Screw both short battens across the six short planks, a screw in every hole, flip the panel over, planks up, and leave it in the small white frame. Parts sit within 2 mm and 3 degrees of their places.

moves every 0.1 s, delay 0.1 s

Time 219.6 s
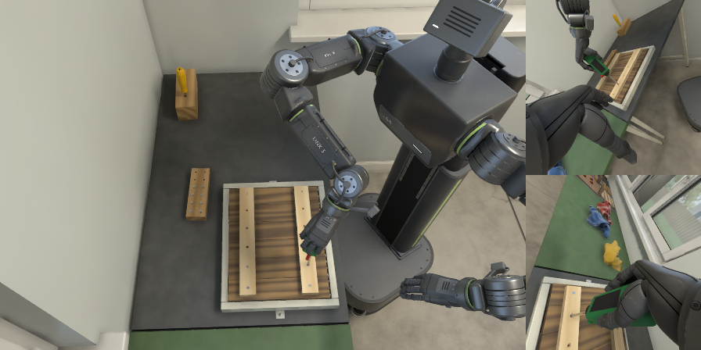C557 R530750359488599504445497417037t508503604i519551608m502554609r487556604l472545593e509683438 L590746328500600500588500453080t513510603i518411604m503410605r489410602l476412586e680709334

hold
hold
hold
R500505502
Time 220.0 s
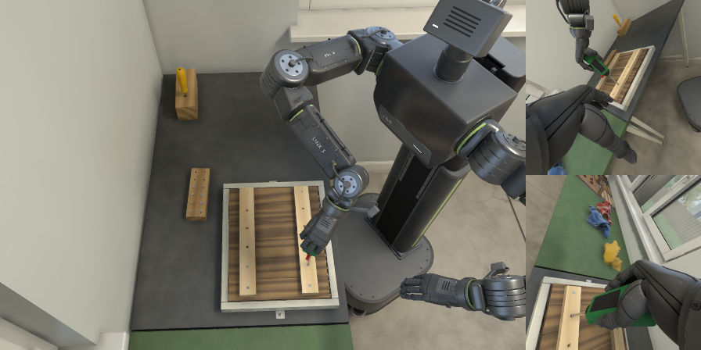C557 R530750359488599504445497417037t508503604i519551608m502554609r487556604l472545593e509683438 L590746328500600500588500453080t513510603i518411604m503410605r489410602l476412586e680709334

R500507502
R499509501
R499510501
R498511501
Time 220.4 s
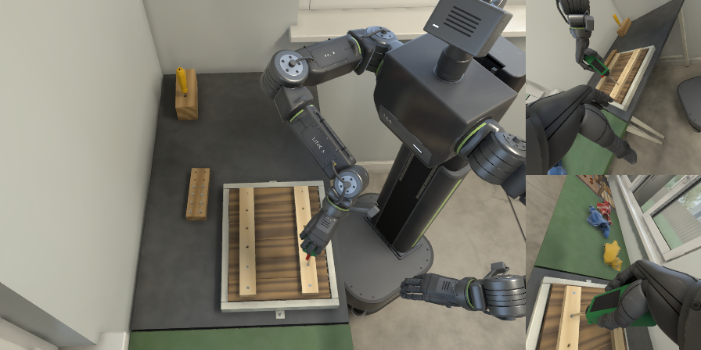C557 R530750359488599504445497417037t508503604i519551608m502554609r487555604l472545593e509683438 L590746328500600500588500453080t513510603i518411604m503410605r489410602l476412586e680709334

hold
hold
R499511502
hold
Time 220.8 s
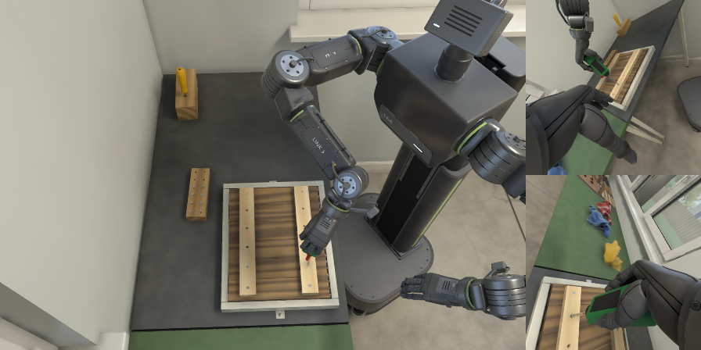C557 R530750359488599504445497417037t508503604i519551607m502554609r487555604l472545593e509684438 L590746328500600500588500453080t513510603i518411604m503410605r489410602l476412586e680709334

R499511502
R499511502
R499511502
R499511502
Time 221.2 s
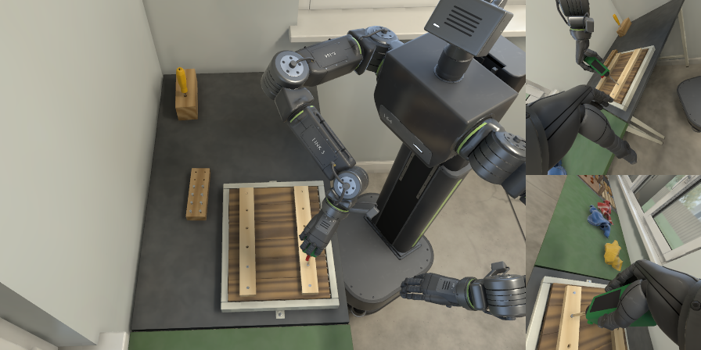C557 R530751359488599504445497417037t508503604i519551607m502554609r487555604l472545593e509684438 L590746328500600500588500453080t513510603i518411604m503410605r489410602l476412586e680709334

R499511502
R499511502
R499511502
R499511502
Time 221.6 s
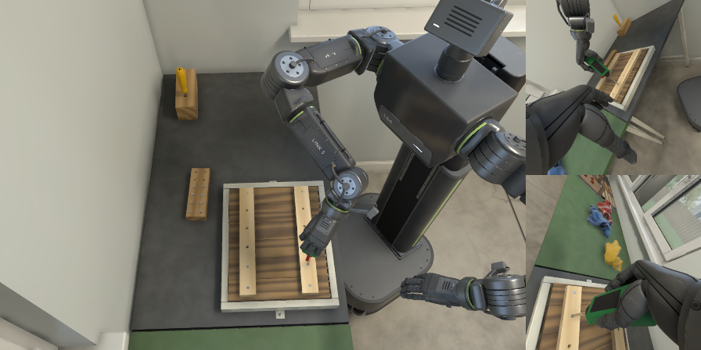C557 R530751359488599504445497416037t508503604i519551607m502554609r487555604l472545593e509684438 L590746328500600500588500453080t513510603i518411604m503410605r489410602l476412586e680709334

R499511502
R499511502
Rt506518499
Rt508518499
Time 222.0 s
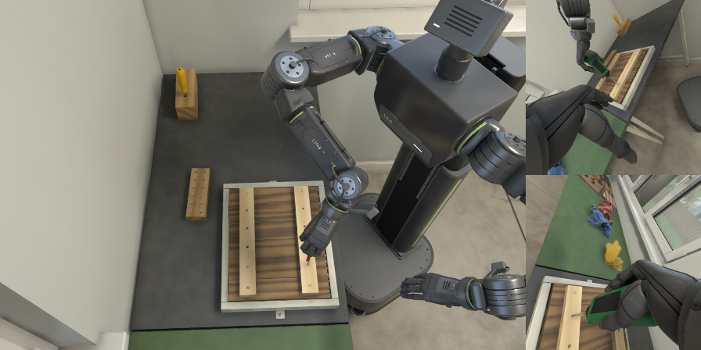C557 R530751359488599504446497416037t505502604i519549607m502553608r487556604l472546593e509684438 L590746328500600500588500453080t513510603i518411604m503410605r489410602l476412586e680709334

Rt509518499
Rt510518499
Rt511517499
Rt511517499
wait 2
R499508502
R500504502e501501498
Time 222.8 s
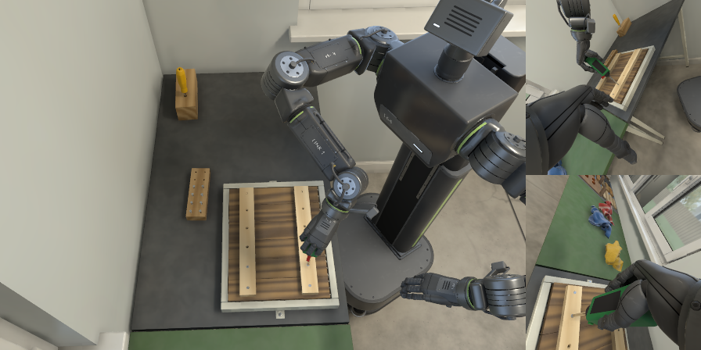C557 R530751359488599504446497416037t507502604i519550607m502553608r487555604l473545593e509684438 L590746328500600500588500453080t513510603i518411604m503410605r489410602l476412586e680709334

R500501502e501498499
R501497502e501496500
R501492502e501494501
R500486503e500492503
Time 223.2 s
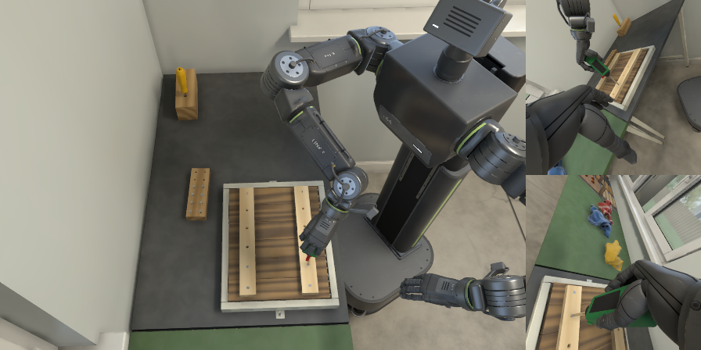C557 R530751359488599505445497416037t510502604i519550607m502553608r487555604l473545593e509683438 L589746327500600500588500453080t513510603i518411604m503410605r489410602l476412586e680709334

R492481509t501517498e495489512
R482479517t497518498e489489523
R466484529t490518497i498489497r502491497e482491538
R453490538t489519497e478494549
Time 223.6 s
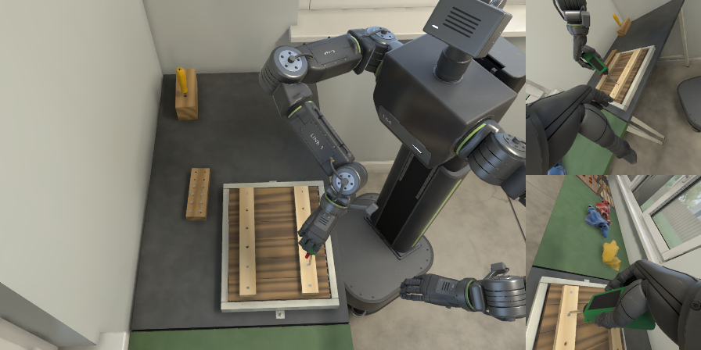C557 R528747360489599504444497417037t512503604i519552608m502553609r487554604l472544593e508681441 L590746327500600500588500453080t513510603i518411604m503410605r489410602l476412586e680709335

R445495545t488519496l506499500e477498557
R442498548t489520496i499490497e479500561
R442499548e483501562
R442499548e488501560
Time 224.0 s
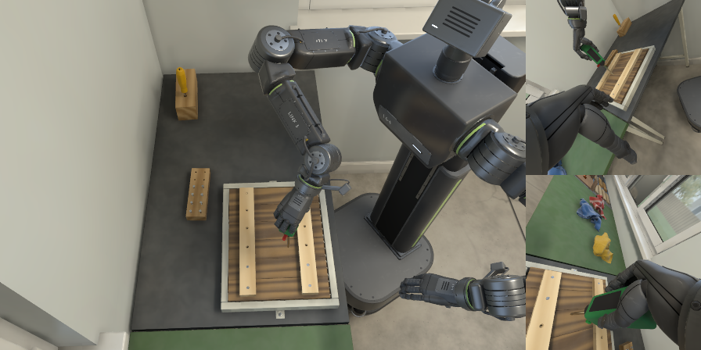C557 R512745372489599504444497417037t508503604i519551607m502553609r487554604l471546593e501679457 L589746328500600500588500453080t513510603i518411604m503410605r489410602l476412586e680709334

R442499548e492502559
R441498548e495505558
R441498548e498506555
R441499549e501506552
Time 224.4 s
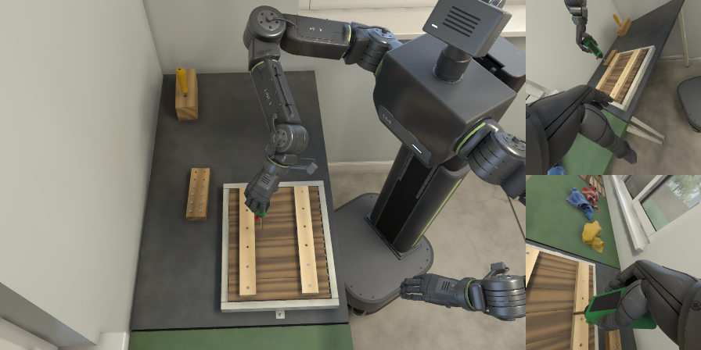C557 R494745387489599504444497417037t507503604i519550607m502553609r487554604l471546593e497680476 L590746327500600500588500453080t513510603i518411604m503410605r489410602l476412586e680709335

R441499549e504505549
R441499548e505507543
R441498548e506507538
R441498548e506508533
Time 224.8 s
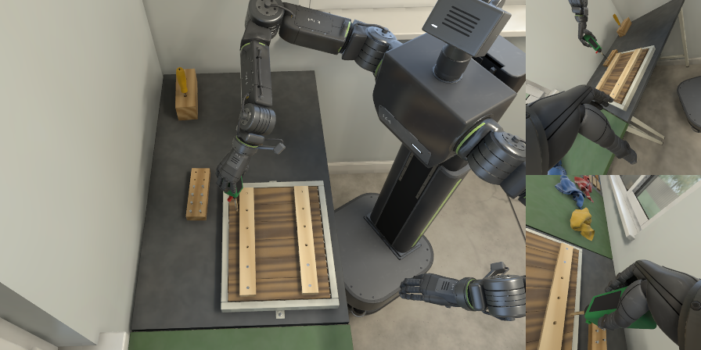C557 R475745401490599504444497417037t507503604i519550607m502553609r487554604l471546593e498682492 L589746328500600500588500453080t513510603i518411604m503410605r489410602l476412586e680709335

R441498548e506508528
R442500547e505510523
R445507545e504512518
R450515541e501514510
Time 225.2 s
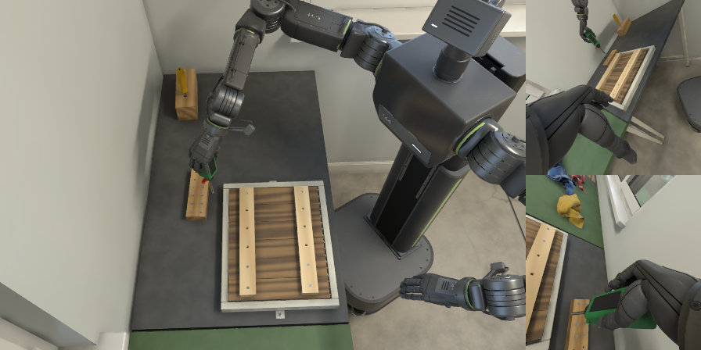C557 R454745418490599504444498417037t507503604i519550607m502553609r487554604l471546593e500686504 L589746328500600500588500453080t513510603i518411604m503410605r489410602l476412586e680709335

R464522530e499515504
R479525519e498513500
R492520509e498509498
Re499503498
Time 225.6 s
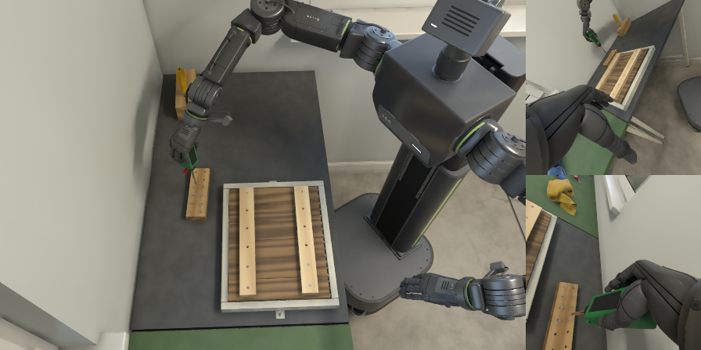C557 R443751426490599504444497417037t507503604i519550607m502553609r487554604l471546593e500689505 L589746328500600500588500453080t513510603i518411604m503410605r489410602l476412586e680709335

hold
hold
hold
hold
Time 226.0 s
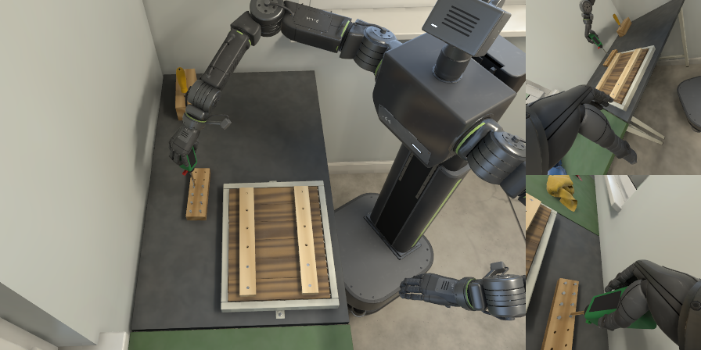C557 R442754427489599504444497417037t507503604i519550607m502553609r487554604l471546593e500690505 L589746328500600500588500453080t513510603i518411604m503410605r489410602l476412586e680709335

hold
R501498500
R501498499
hold
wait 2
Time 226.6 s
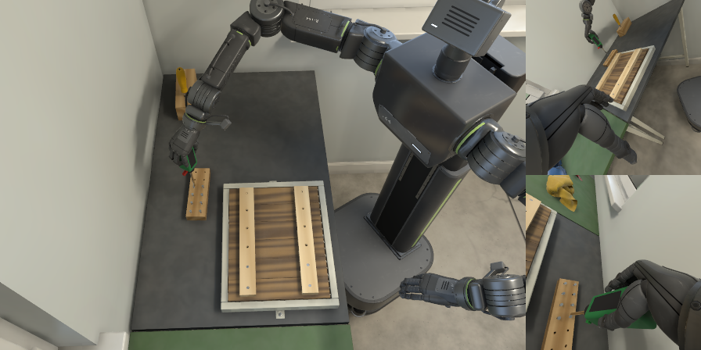C557 R442754427489599504444497417037t507503604i519550607m502553609r487554604l471546593e499690504 L589746328500600500588500453080t513510603i518411604m503410605r489410602l476412586e680709335

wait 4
R502498500501499501500
R502498500502499502500
R502498500503500503500
R501498500503500503500
hold
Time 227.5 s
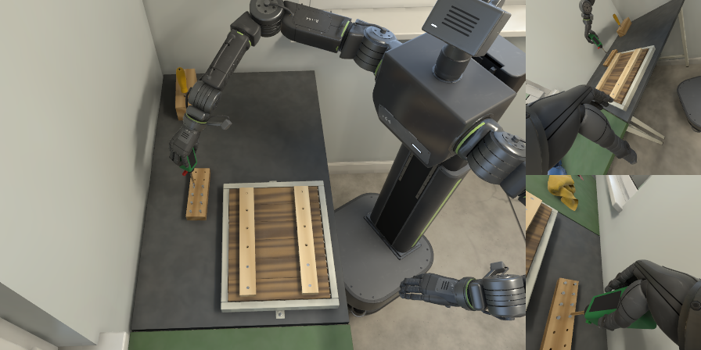C557 R442754427488599505445498417037t507503604i519550607m502553609r487554604l471546593e499690504 L589746328500600500588500453080t513510603i518411604m503410605r489410602l476412586e680709335

R501498500
hold
hold
hold
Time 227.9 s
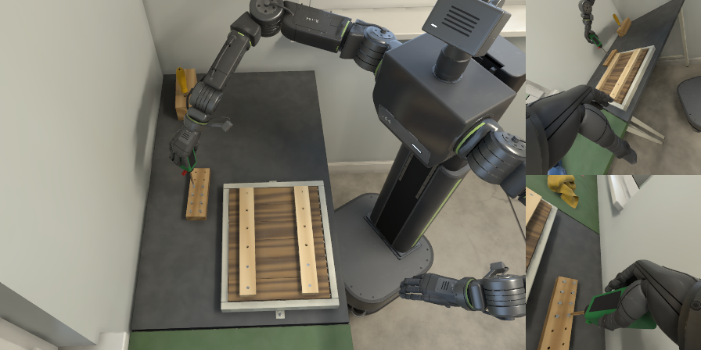C557 R442754426486599507445498417037t507503604i519550607m502553609r487554604l471546593e499690504 L589746328500600500588500453080t513510603i518411604m503410605r489410602l476412586e680709335

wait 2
R501501501501500500500
R501503501
R501504501
R501504501
R501504501
